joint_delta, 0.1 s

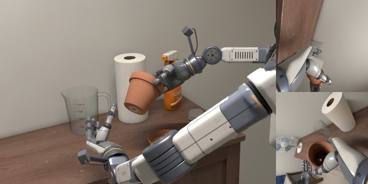R joints -12 56 3 109 73 -28 87, 485 -257 1014, 51 84 -19, 71 -53 -46, 96, tips 14 -8 123, 22 116 118, 3 110 124, -13 105 121, -28 103 103. L joints 54 20 -99 57 61 45 155, 551 -50 1003, 17 -76 62, -77 29 56, 96, tips 15 13 123, 21 -105 125, 4 -107 125, -12 -107 121, -28 -104 102. Torso joints 641. Camera 58 988 1534, 32 -87 -38, -94 -32 -5

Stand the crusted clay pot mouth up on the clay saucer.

R480519522546378444577494t499528501i496470508m504475502r501497501l500500500 L500500500500500500499500t500501500i500498500m500500500r500500500l500500500
